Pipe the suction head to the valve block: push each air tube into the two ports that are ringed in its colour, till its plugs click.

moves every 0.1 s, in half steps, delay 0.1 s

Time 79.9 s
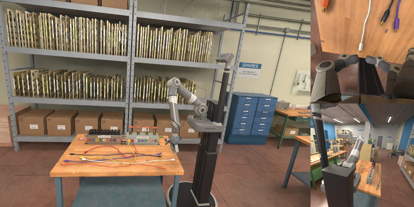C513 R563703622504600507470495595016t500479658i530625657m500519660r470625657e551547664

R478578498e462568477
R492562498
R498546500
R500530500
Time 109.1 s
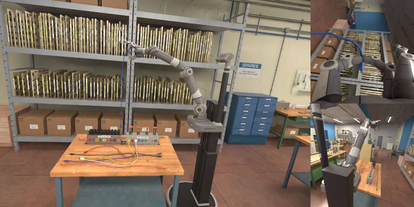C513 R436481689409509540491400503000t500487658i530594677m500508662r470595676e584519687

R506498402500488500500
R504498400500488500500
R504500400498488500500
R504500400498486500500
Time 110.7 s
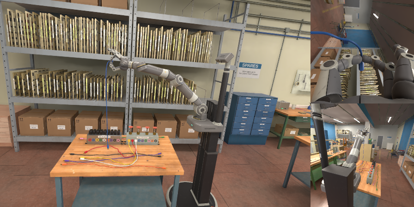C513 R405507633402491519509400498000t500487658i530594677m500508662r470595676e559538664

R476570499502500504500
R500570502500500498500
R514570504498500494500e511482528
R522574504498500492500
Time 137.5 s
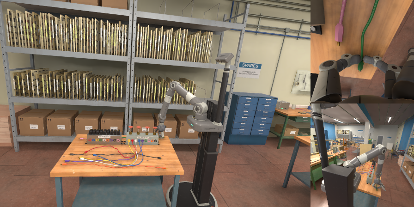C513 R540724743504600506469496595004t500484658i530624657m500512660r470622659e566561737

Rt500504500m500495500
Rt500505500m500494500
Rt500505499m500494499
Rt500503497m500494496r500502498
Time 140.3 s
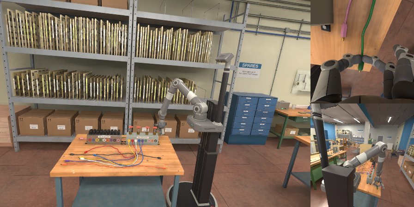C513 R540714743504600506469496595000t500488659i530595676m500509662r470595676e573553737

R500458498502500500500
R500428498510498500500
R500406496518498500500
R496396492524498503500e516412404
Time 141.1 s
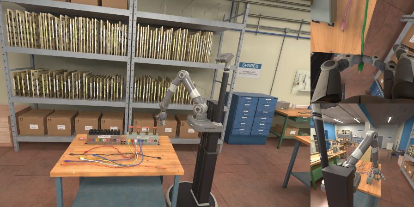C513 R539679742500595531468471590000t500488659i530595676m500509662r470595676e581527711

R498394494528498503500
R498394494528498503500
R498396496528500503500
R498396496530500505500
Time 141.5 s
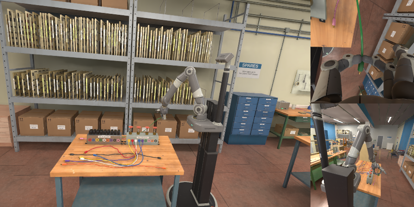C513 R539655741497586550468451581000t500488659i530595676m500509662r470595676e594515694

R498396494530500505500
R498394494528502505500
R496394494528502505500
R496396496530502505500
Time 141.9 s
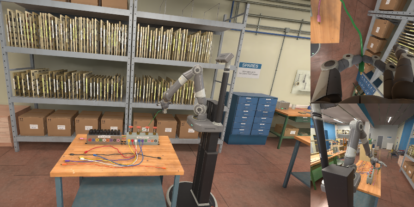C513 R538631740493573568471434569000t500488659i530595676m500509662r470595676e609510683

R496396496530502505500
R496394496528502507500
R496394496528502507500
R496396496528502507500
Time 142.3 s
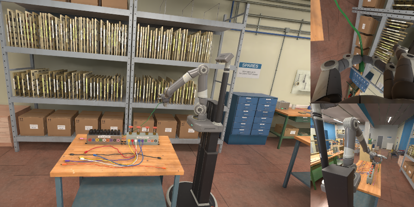C513 R538608739490557582476419554000t500488659i530595676m500509662r470595676e621508676

R494398498528502509500
R488398498528500509500
R480398496528498509500
R466404495524496511500
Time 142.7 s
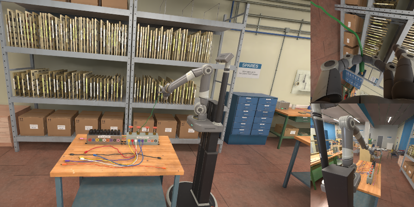C513 R536584739487539591482409536000t500488659i530595676m500509662r470595676e629507673

R448410495522492512500
R432422495520486510500
R420434494516482508500
R412448494510480508500
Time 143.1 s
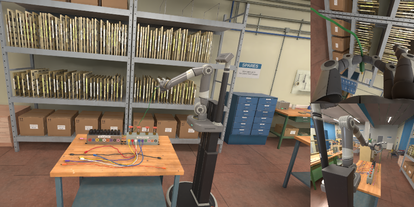C513 R523565737477524595487403521000t500488659i530595676m500509662r470595676e629507673

R404462494508476506500
R400472494506474506500
R398476494504472506500
R398478494502472504500
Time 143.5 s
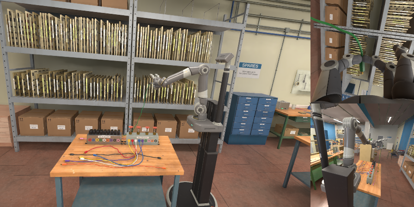C513 R502557736461518590489402514000t500488659i530595676m500509662r470595676e622508675

R396480494502472504500
R396480496502472504500
R396480496502472504500
R396478496502472504500
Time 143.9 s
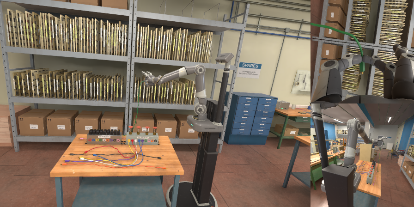C513 R479551734444515582489401511000t500488659i530595676m500509662r470595676e612509678

R398480496502472506500
R398480496502472506500e453514527
R396480496502472504500
R396476498502472504500
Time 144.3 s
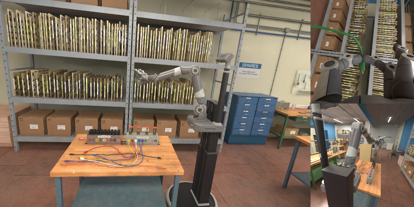C513 R456546733429512570491401507000t500488659i530595676m500509662r470595676e601511682

R398472496502472504500
R420456496500476504500
R448436499500484504500
R474432499500490502500
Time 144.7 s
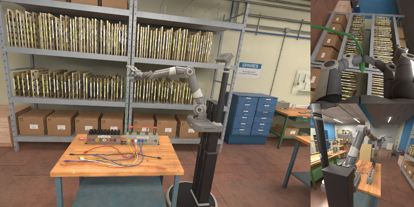C513 R436538732418510557492400505000t500488659i530595676m500509662r470595676e591516687

R492446498
R498458500
R500462502
R500464502500500502500
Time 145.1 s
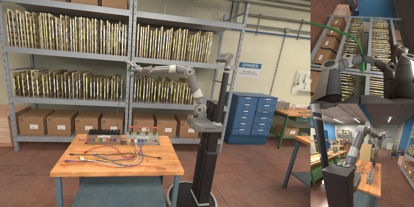C513 R434526731417510554492400505000t500488659i530595676m500509662r470595676e590516688

R500464500
R500464498
R500466498
R500458500
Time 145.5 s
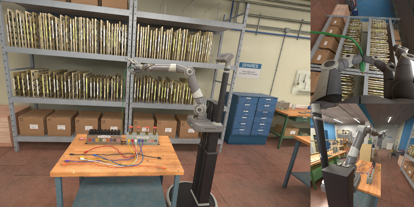C513 R434519731417509554492400505000t500488659i530595676m500509662r470595676e590516688

R500448500
R500428500
R500408500
R502396500
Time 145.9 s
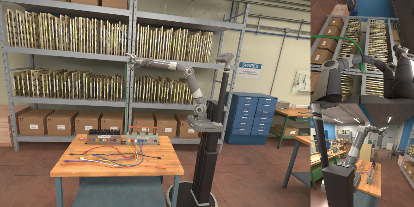C513 R433505731417509554492400505000t500488659i530595676m500509662r470595676e589517688

R500394500
R500410500
R498436500
R500460500
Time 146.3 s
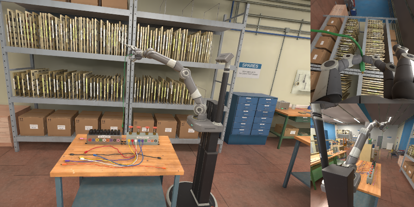C513 R434485731417510554492400506000t500488659i530595676m500509662r470595676e581521691

hold
R502494500502500502500
R500498500
hold
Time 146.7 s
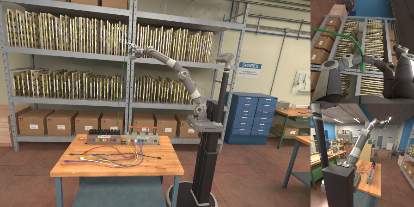C513 R434481731417509554492400505000t500488659i530595676m500509662r470595676e577523691

hold
hold
hold
hold
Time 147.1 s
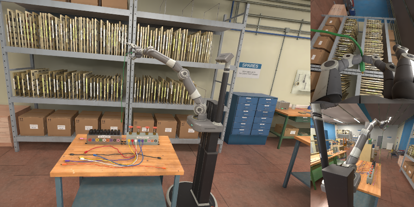C513 R433481731417509554493400505000t500488659i530595676m500509662r470595676e578523691

hold
hold
hold
hold
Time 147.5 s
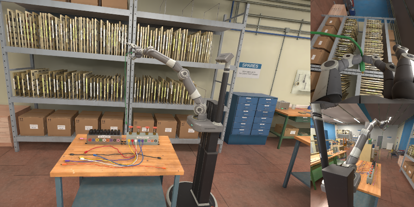C513 R433481731417509554493400505000t500488659i530595676m500509662r470595676e578523691

hold
hold
R503498474500496500500
R503498448500494500500
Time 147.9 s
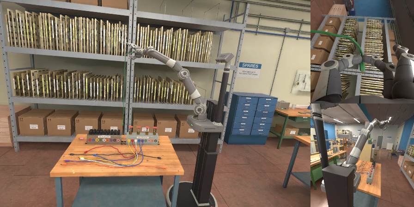C513 R433481731416509554493400505000t500488659i530595676m500509662r470595676e578523691

R506498428500492500500
R506498418500492500500
R504500418500492500500
R504500418498490500500
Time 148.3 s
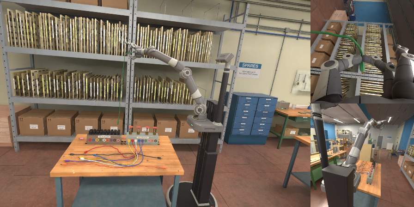C513 R434481715413508549493400504000t500488659i530595676m500509662r470595676e582520687

R504500418498490500500
R506498418500490500500
R504500418500490500500
R504500418500490500500
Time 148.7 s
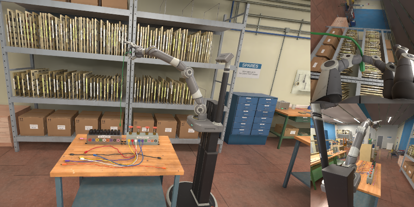C513 R435481696410508542492400504000t500488659i530595676m500509662r470595676e585518683

R504498418500490500500
R504498418500490500500
R504500418500490500500
R502500418500490500500
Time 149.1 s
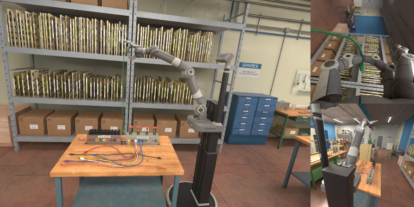C513 R436481678407508536492400503000t500488659i530595676m500509662r470595676e586517678

R502500418500490500500
R502502420500490500500
R490510428500492502500
R471522437500492506500
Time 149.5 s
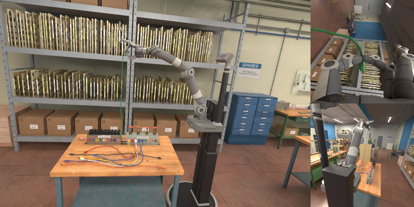C513 R436481660405508529492400502000t500488659i530595676m500509662r470595676e585518674

R443544459502496510500
R422560480504498512500
R412568488504498514500
R412568490504498516500
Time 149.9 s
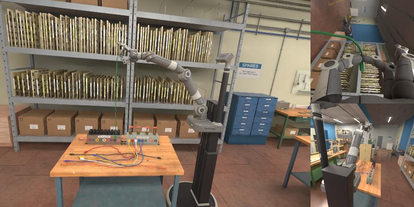C513 R423491652404501527499400500000t500488659i530595676m500509662r470595676e577523670

R414566490504500516500
R418566488504500514500
R428570488504498512500
R444570495504500510500
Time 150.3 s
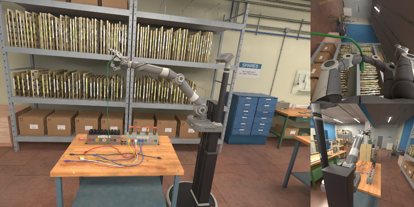C513 R404506649404491526509400498000t500488659i530595676m500509662r470595676e562534666

R472568499502500504500
R496572500
R514570502498500496500
R522572504496500492500
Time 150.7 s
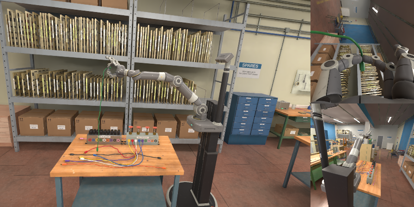C513 R399523649404488526512401497000t500488659i530595676m500509662r470595676e557539664

R534576507496500488500
R548584507496500484500
R560586507494502482500e544460521
R562588505494502480500
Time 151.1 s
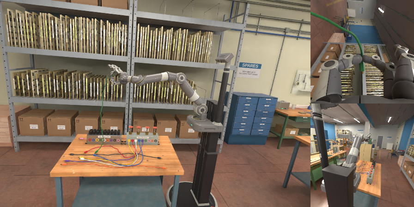C513 R407540650403497526503400499000t500488659i530595676m500509662r470595676e565532667

R560588499494500480500
R560588491494500480500
R562586485494500480500
R564584481494500480500
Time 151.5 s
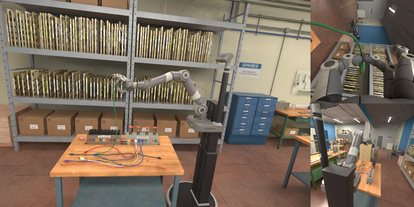C513 R421560649404512525489401503000t500488659i530595676m500509662r470595676e574525670

R562582479494502480500
R562582479494502480500
R565584477494500478500
R565582477494500480500
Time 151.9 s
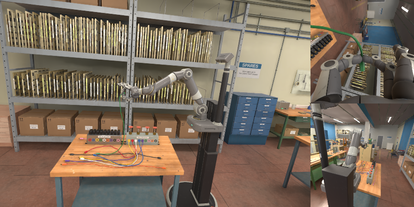C513 R435579645407526525475403507000t500488659i530595676m500509662r470595676e580521669

R563582477494500480500
R563582477494500480500
R562582479494500480500e508496502
R564584481494500480500
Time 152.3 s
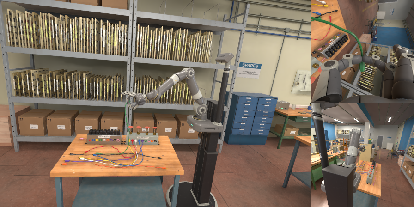C513 R450597640411540523462408510000t500488659i530595676m500509662r470595676e584519668

R562582481494500480500
R562582479494498480500
R562584479492498480500
R560584485494498480500
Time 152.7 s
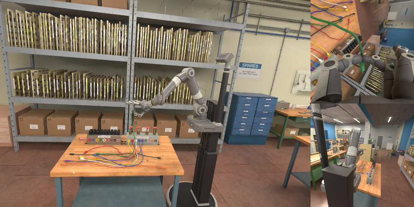C513 R464616636418553520449415514000t500488659i530595676m500509662r470595676e584519667

R558588491494496480500
R556590493494494480500
R552592499494492478500
R550592505494490478500e474512515
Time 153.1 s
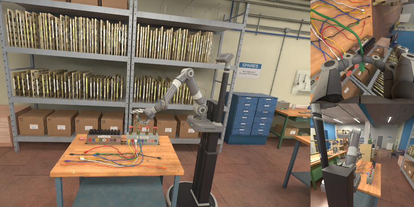C513 R477636634426565515436424515000t500488659i530595676m500509662r470595676e582520667

R546596513494488480500
R542596519494486480500
R540596521494484478500
R535596525496482478500
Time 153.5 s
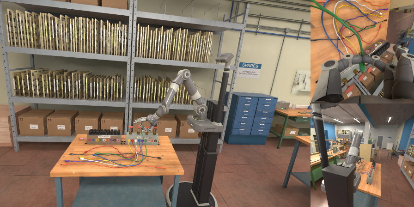C513 R487657636436576505424436511000t500488659i530595676m500509662r470595676e575523670

R533596529496482478500e449538541
R531598533496482480500e445546551
R527594537498482480500e445550551
R525594543498482482500e449554553
